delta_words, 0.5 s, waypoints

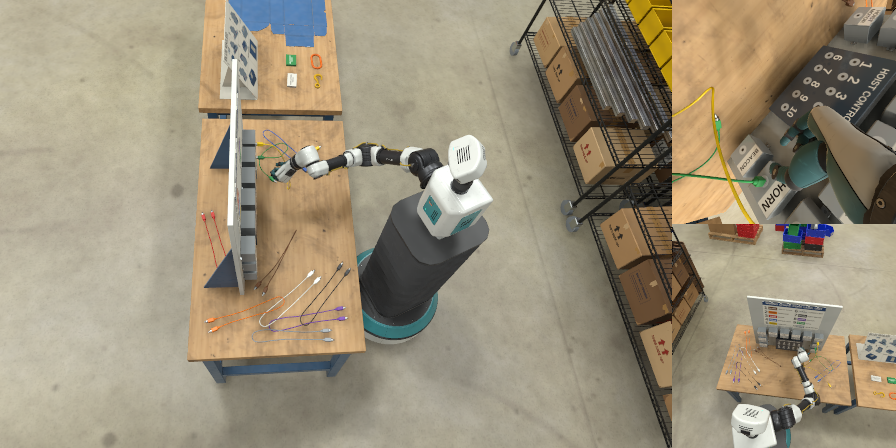R -51 1773 1160, -58 56 59, -30 53 -79, 16, tips 15 25 124, 15 69 126, 7 43 74, -10 41 66, -21 39 59. Base. Camera 1968, 11 88 45, 99 -12 0

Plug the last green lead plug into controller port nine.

R right 5 down 92 near 25 tipnear 29 cw 18 tipleft 6 open 1t500499500m499500499r500500500l499500499 B500500500
